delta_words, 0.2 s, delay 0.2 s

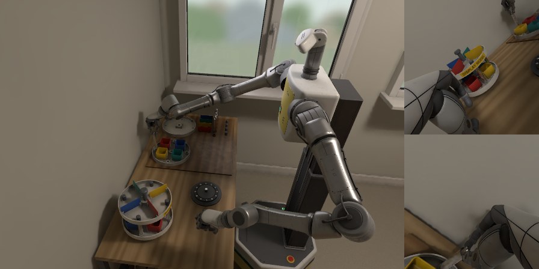R -273 962 1320, -2 100 0, -99 -2 11, 0, tips 16 37 134, 20 58 136, 7 49 68, -11 47 60. L 36 978 669, -20 98 8, 90 21 -38, 12, tips 16 -31 122, 18 -72 124, 7 -47 80, -11 -43 71. Base. Camera 1129, 1 59 80, 100 -2 0

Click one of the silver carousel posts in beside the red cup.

R down 1 tipleft 1t505512497i499489496m500500500r500500500 L right 0 close 1t500501500i500500500m500499500r500500500 B500500500
